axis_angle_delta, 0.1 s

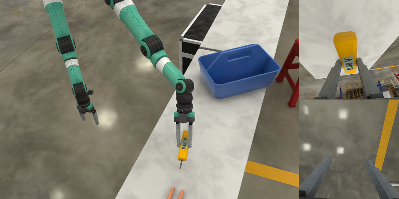R 270 54 657, 0 0 -100, 0 100 0, 80. L 405 666 884, 59 20 -78, -18 98 11, 35. Base. Camera 1117 922 1894, -63 -35 -70, -41 91 -9

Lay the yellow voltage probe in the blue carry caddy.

right position: 0.0 0.0 0.1
left position: 0.0 0.1 0.1; gripper: 0.0
base: 0.0 0.0 0.0
